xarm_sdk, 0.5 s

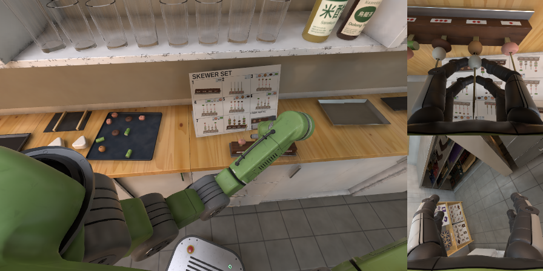R 215 -616 100, -44 -61 -66, -1 74 -67, 126, tips 18 -74 147, 18 74 147, -18 74 147, -18 -74 147. L 596 -55 119, 53 21 -82, -36 93 1, 18, tips 18 16 147, 18 -18 147, -18 -7 143, -18 7 143. Base. Head 19 52. Camera 103 23 667, 58 21 -79, 33 -94 0
right.set_servo_cartesian([214.6, -616.1, 100.3, -134.3, -19.4, 162.0])
right.set_gripper_position(850)
right.move_thumb(18.4, -73.9, 146.7)
right.move_index(18.4, 73.8, 146.7)
right.move_middle(-18.4, 73.8, 146.7)
right.move_ring(-18.4, -73.7, 146.7)
left.set_servo_cartesian([596.5, -54.6, 119.3, 179.6, 35.0, -158.9])
left.set_gripper_position(119)
left.move_thumb(18.0, 15.7, 146.7)
left.move_index(18.4, -18.0, 146.7)
left.move_middle(-18.4, -6.8, 143.0)
left.move_ring(-18.4, 6.7, 143.0)
base.move(0.0, 0.0, 0.0)
head.move(19.5, 52.3)

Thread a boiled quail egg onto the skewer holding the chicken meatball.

right.set_servo_cartesian([214.7, -616.3, 100.1, -134.2, -19.4, 162.0])
right.move_thumb(18.4, -73.8, 146.7)
right.move_index(18.4, 73.6, 146.7)
right.move_middle(-18.4, 73.6, 146.7)
right.move_ring(-18.4, -73.6, 146.7)
left.set_servo_cartesian([596.4, -55.0, 111.9, 179.7, 35.0, -158.9])
left.set_gripper_position(175)
left.move_thumb(18.0, 21.3, 147.0)
left.move_index(18.4, -23.0, 146.9)
left.move_middle(-18.4, -13.6, 143.6)
left.move_ring(-18.4, 13.5, 143.7)
base.move(0.0, 0.1, 0.0)
head.move(19.6, 52.2)
